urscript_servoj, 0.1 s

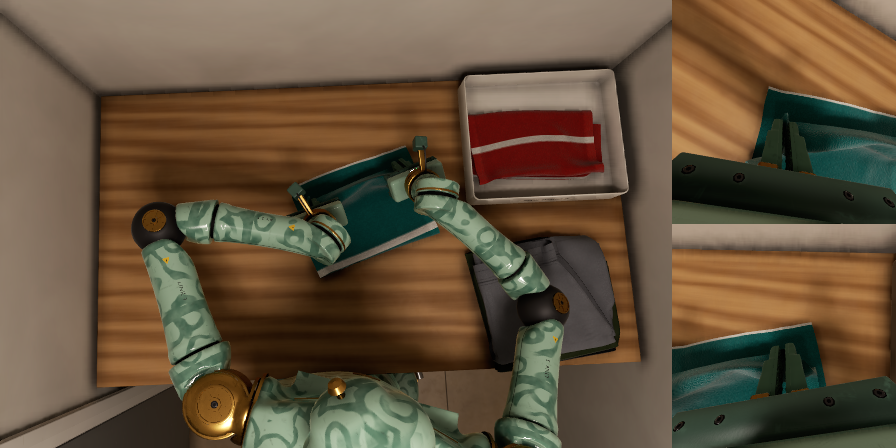R joints 77 11 -68 84 73 -87 -126, 631 43 893, 43 34 -83, 61 -80 -1, 6. L joints 95 43 -95 127 97 -123 -19, 498 206 894, 40 27 -88, 57 -82 1, 6. Torso joints 261. Base. Camera 318 103 2025, 13 4 -99, 25 -97 0
servoj([1.3352, 0.1914, -1.1787, 1.4714, 1.2710, -1.5155, -2.2007]) # right
rq_move(241) # right
servoj([1.6538, 0.7468, -1.6577, 2.2128, 1.6879, -2.1447, -0.3338]) # left
rq_move(241) # left
set_torso([0.261])
set_base([0.000, 0.000, 0.0000])

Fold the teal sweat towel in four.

servoj([1.3703, 0.2477, -1.1751, 1.5927, 1.3677, -1.6352, -2.0934]) # right
rq_move(238) # right
servoj([1.7247, 0.7337, -1.6492, 2.2616, 1.8132, -2.1602, -0.3017]) # left
rq_move(246) # left
set_base([0.000, 0.000, 0.0004])
